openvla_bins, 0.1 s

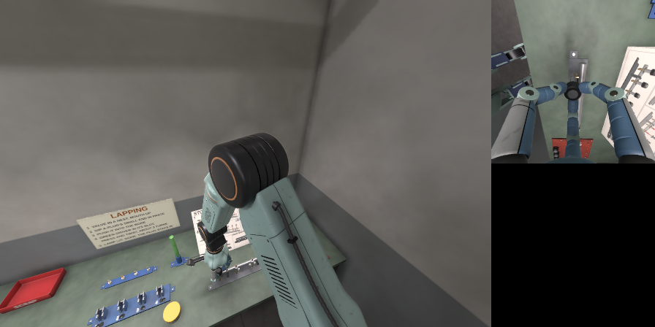R -108 426 654, 0 87 49, 12 -49 87, 21, tips 0 -19 146, 16 9 146, -16 9 146. Base. Camera 800, 0 -87 -49

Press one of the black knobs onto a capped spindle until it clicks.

128 129 129 128 127 126 12 128 130 127 127 127 126 129 127 126 128 128 128
